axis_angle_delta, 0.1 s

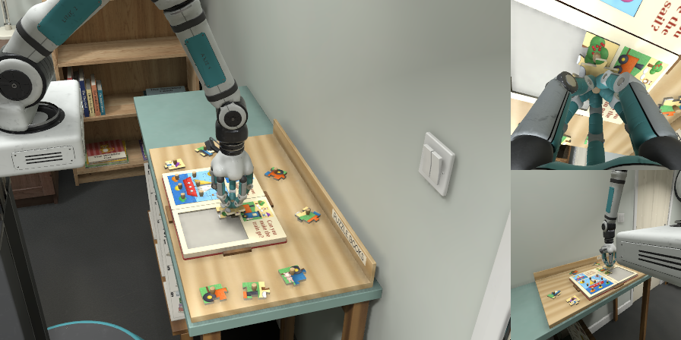R 501 -60 86, 0 1 -100, 84 -54 0, 6, tips 0 -10 146, 11 -3 146, 7 9 146, -6 9 147, -10 -3 146. Base. Camera 228 -1215 911, 24 82 -53, 96 -27 1

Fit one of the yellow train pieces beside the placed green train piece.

position: -0.7 -2.1 -0.6; rotation: -0.06 0.03 -1.00 9.1; gripper: 0.8; thumb: 0.0 1.8 -1.1; index: -2.3 0.8 -1.7; middle: -1.5 -2.1 -1.8; ring: 1.6 -2.2 -1.9; little: 2.4 0.8 -1.8
base: 0.0 0.0 0.0
